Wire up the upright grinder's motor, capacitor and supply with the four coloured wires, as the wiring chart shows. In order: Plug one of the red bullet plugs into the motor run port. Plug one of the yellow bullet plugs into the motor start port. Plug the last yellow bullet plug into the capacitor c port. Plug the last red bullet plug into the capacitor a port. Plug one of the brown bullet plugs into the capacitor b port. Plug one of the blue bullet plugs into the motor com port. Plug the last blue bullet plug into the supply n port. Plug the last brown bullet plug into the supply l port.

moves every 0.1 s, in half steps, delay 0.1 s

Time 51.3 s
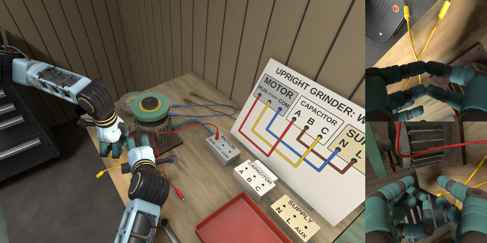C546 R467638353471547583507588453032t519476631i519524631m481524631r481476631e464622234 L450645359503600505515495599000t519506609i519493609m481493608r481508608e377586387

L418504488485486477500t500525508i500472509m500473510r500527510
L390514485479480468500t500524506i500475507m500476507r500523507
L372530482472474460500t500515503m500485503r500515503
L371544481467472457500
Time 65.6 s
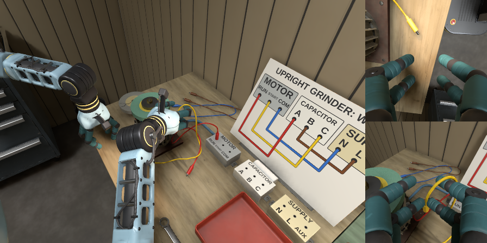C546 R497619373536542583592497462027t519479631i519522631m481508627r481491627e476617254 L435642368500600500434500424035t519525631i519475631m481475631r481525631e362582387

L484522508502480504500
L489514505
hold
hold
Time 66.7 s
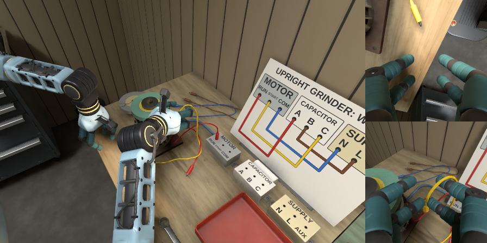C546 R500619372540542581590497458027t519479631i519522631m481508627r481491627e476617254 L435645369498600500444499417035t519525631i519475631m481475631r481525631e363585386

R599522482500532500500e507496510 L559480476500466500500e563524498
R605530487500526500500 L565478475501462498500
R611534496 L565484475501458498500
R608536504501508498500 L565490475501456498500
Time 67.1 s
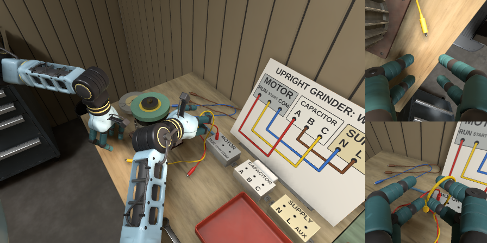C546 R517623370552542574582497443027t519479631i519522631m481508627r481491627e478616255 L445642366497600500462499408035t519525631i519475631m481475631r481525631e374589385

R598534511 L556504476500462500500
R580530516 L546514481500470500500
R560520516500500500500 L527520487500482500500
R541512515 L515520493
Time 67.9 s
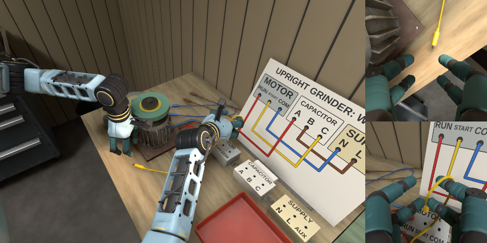C546 R537630374554542573581497442027t519479631i519522631m481508627r481491627e485611261 L456645362497600500485499401035t519525631i519475631m481475631r481525631e384594382

hold
hold
hold
R495510494e504500495
R490520490
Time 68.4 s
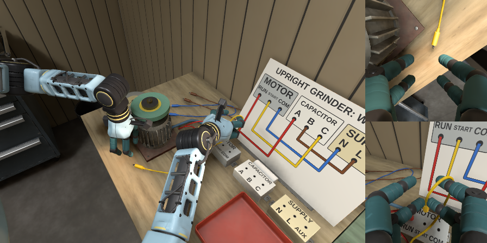C546 R537631374554542573581497441027t519479631i519522631m481508627r481491627e485611260 L456645362498600500485499401035t519525631i519475631m481475631r481525631e384594382

R486528485
R486528485
R489530487
R493530490 L498500499
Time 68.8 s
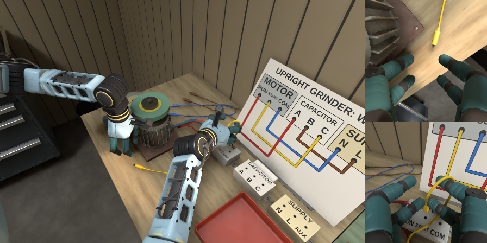C546 R535636372554542573581497442027t519479631i519522631m481508627r481491627e483613258 L456645362498600500485499401035t519525631i519475631m481475631r481525631e384594382

R496530495
R497530498
R498526499
R498522499
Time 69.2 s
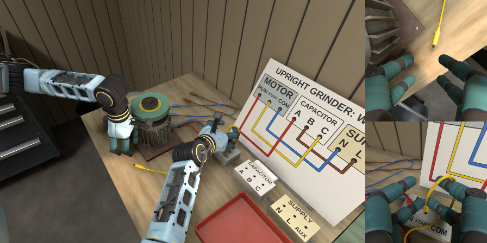C546 R535641372554542573581497442027t519479631i519522631m481508627r481491627e481614258 L456645362498600500485499401035t519525631i519475631m481475631r481525631e383594382

hold
R500506497
hold
hold
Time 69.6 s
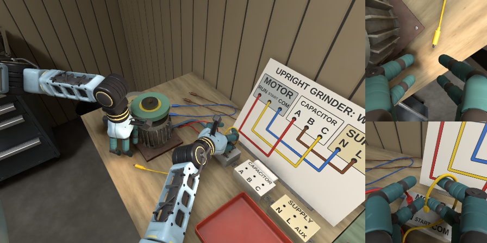C546 R535642371554542573581497442027t519479631i519522631m481508627r481491627e481614259 L456645362498600500485500401035t519525631i519475631m481475631r481525631e383594382

R501506498
R501510498
R501514498
R501518498
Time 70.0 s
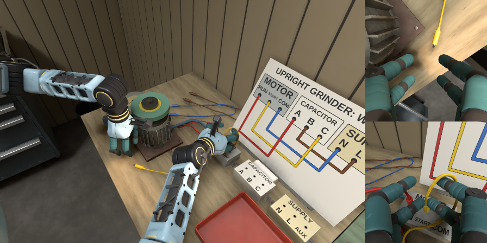C546 R535643372554542573581497442027t519479631i519522631m481508627r481491627e480614259 L456645362498600500485500401035t519525631i519475631m481475631r481525631e384594382

R501520498
R501522498
R502522497
hold
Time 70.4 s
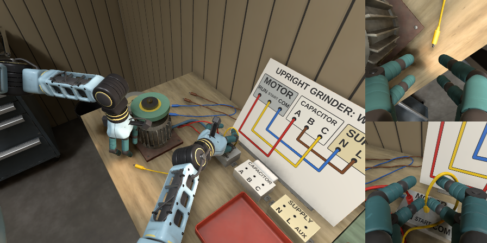C546 R535644372554541573581497442027t519479631i519522631m481508627r481491627e480614260 L456645362498600500484500401035t519525631i519475631m481475631r481525631e384594382

hold
hold
hold
Lt500484500i500507502m500507500r500493500
hold
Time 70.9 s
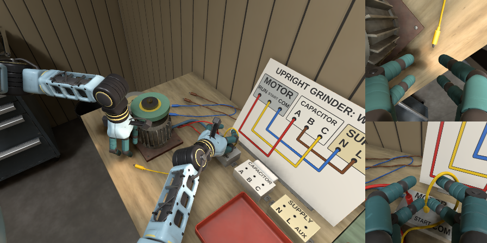C546 R535644372554541573581497442027t519479631i519522631m481508627r481491627e480614260 L456645362498600500484500401034t519525631i519475631m481475631r481525631e384594382

Lt500486500i500508501
Li500511499
Li500511499
Li500508499
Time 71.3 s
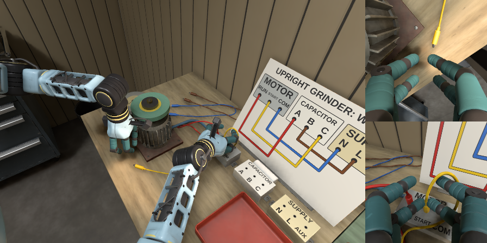C546 R535644372554541573581497442027t519479631i519522631m481508627r481491627e480614260 L456645362498600500485500401007t518509631i519486632m481481631r481519631e384594382

hold
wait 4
L503500500
hold
hold
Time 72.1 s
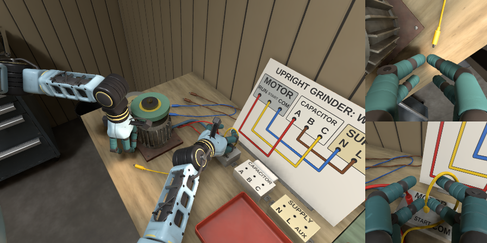C546 R535644372554541573581497442027t519479631i519522631m481508627r481491627e480614260 L456645362498600500485500401001t518508631i519491631m481482631r481519631e384594382

hold
R501508498i500499500m500508504r500492504 L508506496500504500500
R501504498t500503499i500494498m500504503r500497502 L515514489500510500500
R501502498t500507498i500489497m500498501r500502500 L526524481500518500500
R500496497t500507498i500489497m500493498r500508498 L533532475500526500500
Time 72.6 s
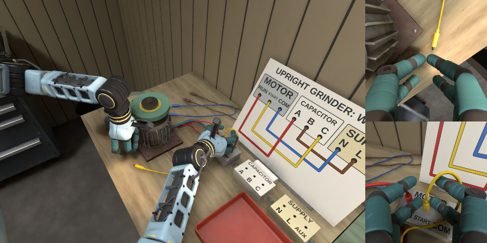C546 R535645372554542573581497442019t519482630i519517630m481512629r481487629e480614260 L458647361497600500480499402001t518508631i519491631m481482631r481519631e386595381

R491492486t500499501i500502501m500508502r500493502 L534538470500528500500
R481492474m500510502r500491502e500508473 L532542469501528498500
R470492459m500510502r500490502 L527546473501518498500
R465494450m500504501r500496501 L522548479501510498500
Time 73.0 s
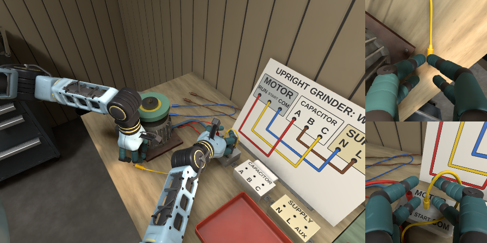C546 R533644369554542573581497441020t519481631i519518630m481520631r481481631e480615255 L464654356497600500465499406001t518508631i519491631m481482631r481519631e392597378

R462494450m500499500r500499500 L516548484
R467496457r500502499 L509540491
R475496467 L504530495
R484498478r500501500 L500520497
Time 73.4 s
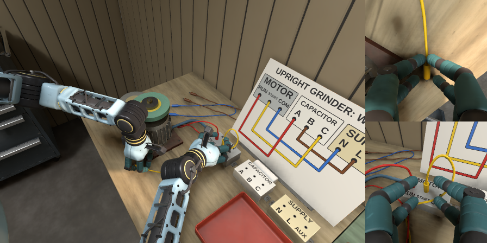C546 R527643361554542573581497442022t519481631i519519631m481519631r481480631e476618247 L466662354497600501464500407000t518508631i519491631m481482631r481519631e395599375

R489498487 L500512497
hold
hold
Lt500500499i500501499
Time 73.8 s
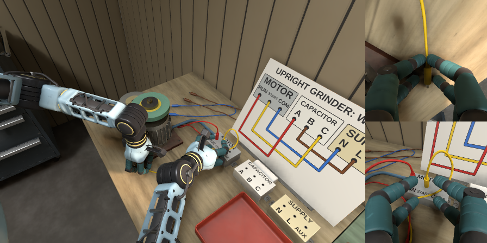C546 R526643360554542573581497442022t519481631i519519631m481519631r481481631e475619246 L466663354498600501464500407000t518508631i519492631m481482631r481519631e394600375

Lt500501499
L498502499
Li500501500
Lt500500501i500500501
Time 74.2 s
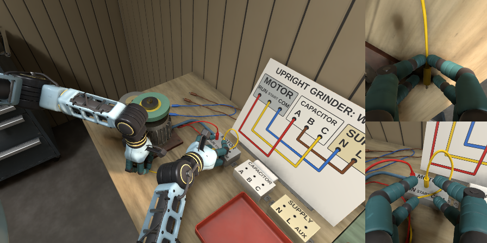C546 R526643360554542573581497442022t519481631i519519631m481519631r481481631e475619246 L466663354498600501464500407000t518508630i519492630m481482631r481519631e394600375

hold
Li500499502
Lm500508500r500492500
Lm500516494r500484494
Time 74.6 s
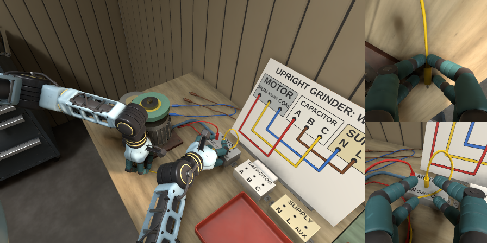C546 R526643360554542573581497442022t519481631i519519631m481519631r481481631e475619246 L466663354498600501464500407000t518508631i519492631m481483631r481517631e394600375

Lm500516494r500484494
Li500498500m500516493r500484493
Lm500516493r500484493
Li500497500
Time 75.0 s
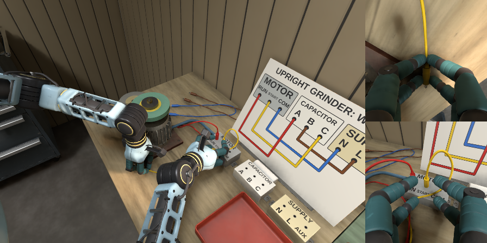C546 R526643360554542573581497442022t519481631i519519631m481519631r481481631e475619246 L466663354498600501464500407000t518508631i519492631m481489630r481512630e394600375

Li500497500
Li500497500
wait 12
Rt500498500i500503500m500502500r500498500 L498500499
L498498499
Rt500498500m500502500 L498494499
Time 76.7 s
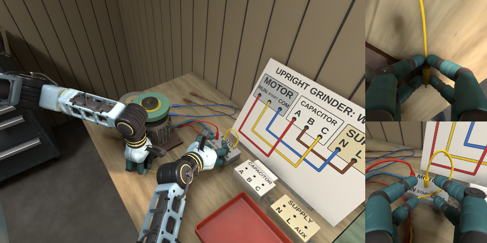C546 R526643360554542573581497442025t519479631i519520631m481520631r481479631e476619246 L466663354498600501464500407002t518508631i519490631m481489630r481511630e394600375

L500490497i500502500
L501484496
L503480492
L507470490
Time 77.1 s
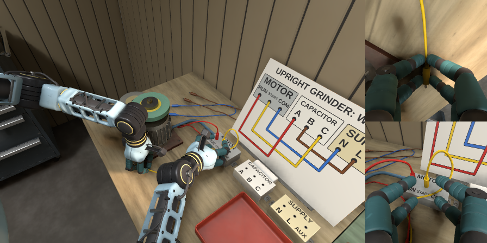C546 R526643360554542573581497442027t519478631i519521631m481521631r481479631e475619246 L467661354498600501464500407001t518508631i519491631m481489630r481511630e395599375

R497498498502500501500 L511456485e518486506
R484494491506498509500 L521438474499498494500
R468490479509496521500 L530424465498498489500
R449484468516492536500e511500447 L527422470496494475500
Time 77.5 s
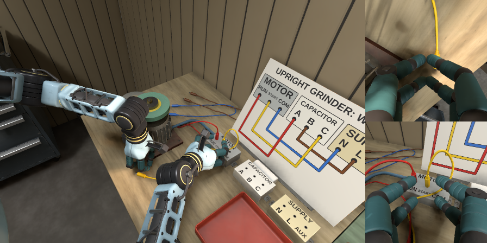C546 R524643359552543574582502442027t519478631i519521631m481521631r481479631e475619244 L470652350501600500464500407000t518508631i519492631m481494628r481506628e398597376

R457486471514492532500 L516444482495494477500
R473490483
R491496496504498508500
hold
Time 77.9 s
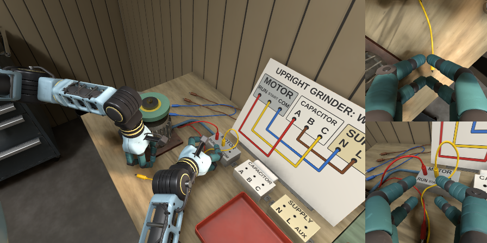C546 R518641355543545578582517445027t519478631i519521631m481521631r481479631e477619238 L472645348511599498467502406000t518508631i519492631m481494628r481506628e395597377

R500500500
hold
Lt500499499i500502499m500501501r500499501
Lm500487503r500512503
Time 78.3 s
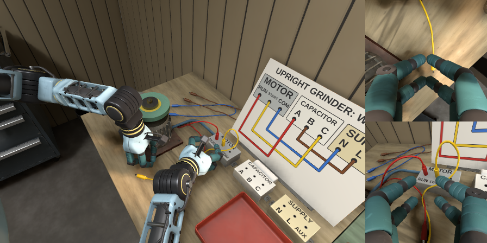C546 R518641355543545579582517445027t519478631i519521631m481521631r481479631e477619238 L472645348511599498467502406000t518508631i519492631m481494628r481506628e395597377

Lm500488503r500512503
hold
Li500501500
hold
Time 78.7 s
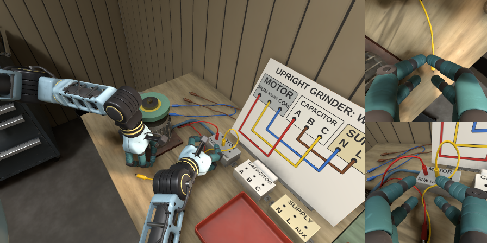C546 R518641355543545579582517445027t519478631i519521631m481521631r481479631e477619238 L472645348511599498467502406000t518507630i519493630m481482631r481518631e395597377

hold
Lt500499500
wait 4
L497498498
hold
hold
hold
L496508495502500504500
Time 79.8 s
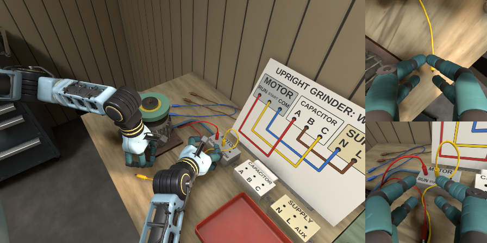C546 R518641355543545579582517445027t519478631i519521631m481521631r481479631e477619238 L472645348511599498467502406000t518507631i519493630m481482631r481518631e395597377

L494522491503500510500
L491538486504500518500
L490550483505500521500
L489558485504500518500
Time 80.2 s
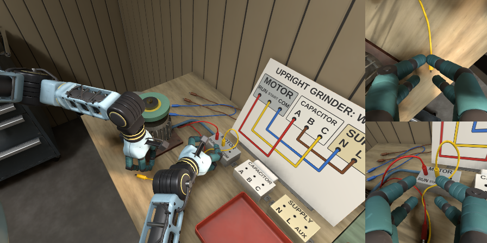C546 R518641355543545578582517445027t519478631i519521631m481521631r481479631e477619238 L471650346502600500467501406000t518507631i519493630m481482631r481518631e398598374

L491560486
L491554491
L494546495
L495532496500500500500
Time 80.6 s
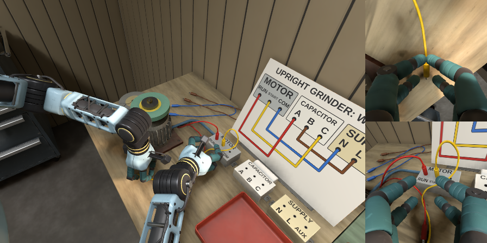C546 R518641355543545578582517445027t519478631i519521631m481521631r481479631e477619238 L470660345498600501467500406000t518507631i519493630m481482631r481518631e399601371

L497522498
hold
hold
hold
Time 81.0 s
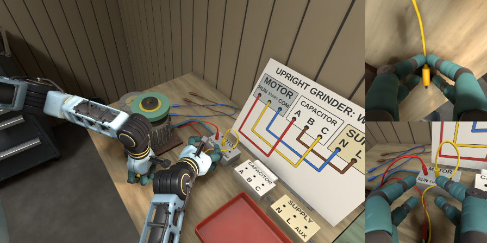C546 R518641355543545579582517445027t519478631i519521631m481521631r481479631e477619238 L469663345497600501467500406000t518507631i519493630m481482631r481518631e399602371

L498500499
hold
hold
hold
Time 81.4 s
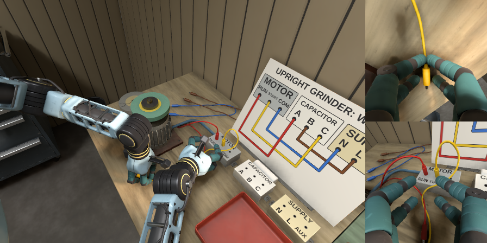C546 R518641355543545579582517445027t519478631i519521631m481521631r481479631e477619238 L469663345498600501467500406000t518507631i519493630m481482631r481518631e399602371

L501496498
L501494498
L504494495
L504498495
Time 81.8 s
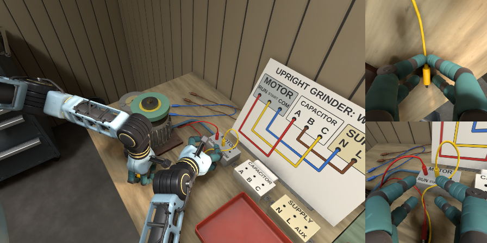C546 R518641355543545579582517445027t519478631i519521631m481521631r481479631e477619238 L470662344498600501467500406000t518507631i519493630m481482631r481518631e400602371

L504502495
L501504498
hold
L498502499
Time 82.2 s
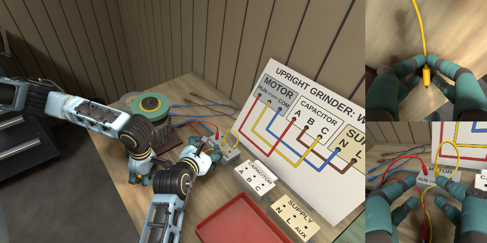C546 R518641355543545579582517445027t519478631i519521631m481521631r481479631e477619238 L470663344498600501467500406000t518507631i519493630m481482631r481518631e400602370

hold
hold
hold
L498494499
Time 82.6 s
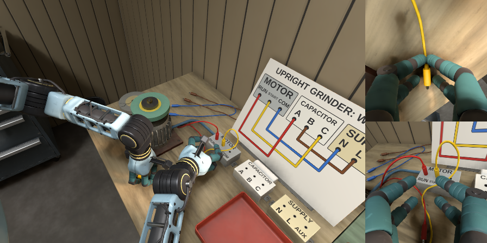C546 R518641355543545579582517445027t519478631i519521631m481521631r481479631e477619238 L470663344498600501467500406000t518507631i519493630m481482631r481518631e400602370

L498488499
L498486499
L498488499
L501492498
